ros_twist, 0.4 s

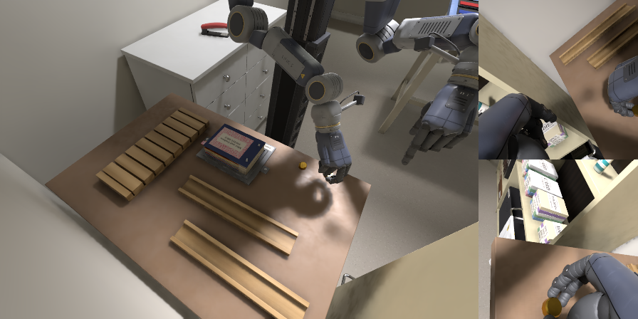R 295 351 40, 0 0 -100, 51 86 0, 17, tips 16 31 124, 24 65 125, 6 63 125, -10 41 56, -22 41 51. L 230 471 190, 0 -1 -100, -99 -11 0, 63, tips 15 7 124, 15 -99 126, 6 -44 74, -10 -40 66, -21 -39 59. Base. Camera 742 383 571, -48 -38 -79, -63 77 1

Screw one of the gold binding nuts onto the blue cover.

right_twist: {linear: {x: 0.132, y: -0.203, z: 0.067}, angular: {x: -0.06, y: -0.06, z: 1.13}}
right_gripper: {position: 0.003}
right_thumb: {thumb_x: 0.000, thumb_y: 0.000, thumb_z: 0.000}
right_index: {index_x: 0.000, index_y: 0.000, index_z: 0.000}
right_middle: {middle_x: 0.000, middle_y: 0.000, middle_z: 0.000}
right_ring: {ring_x: -0.002, ring_y: 0.004, ring_z: -0.001}
right_little: {little_x: 0.000, little_y: 0.000, little_z: 0.000}
left_twist: {linear: {x: 0.000, y: 0.000, z: 0.000}, angular: {x: 0.00, y: 0.00, z: 0.00}}
left_gripper: {position: 0.063}
left_thumb: {thumb_x: 0.000, thumb_y: 0.000, thumb_z: 0.000}
left_index: {index_x: 0.000, index_y: 0.000, index_z: 0.000}
left_middle: {middle_x: 0.000, middle_y: 0.000, middle_z: 0.000}
left_ring: {ring_x: 0.000, ring_y: 0.000, ring_z: 0.000}
left_little: {little_x: 0.000, little_y: 0.000, little_z: 0.000}
cmd_vel: {linear: {x: 0.000, y: 0.000}, angular: {z: 0.000}}
